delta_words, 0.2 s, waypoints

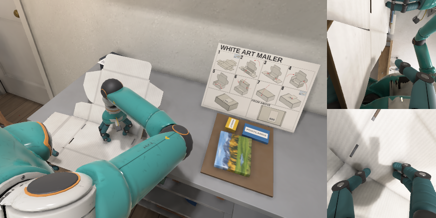R -154 684 600, -4 100 4, -92 -2 -40, 49, tips 0 -34 145, 12 33 146, -12 33 146. L -348 682 472, 94 18 -30, 17 -98 -5, 60, tips 0 39 145, 12 -38 147, -12 -38 147. Base. Camera 1503, 3 67 75, 100 -5 0

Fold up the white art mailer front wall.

R down 12 near 2 tipnear 1 tipleft 1 open 1t500499501i500501500m500500500 L left 3 up 10 away 11 tipnear 2 cw 1 tipleft 1 open 1t500501500i500500500m500499500 B500500500
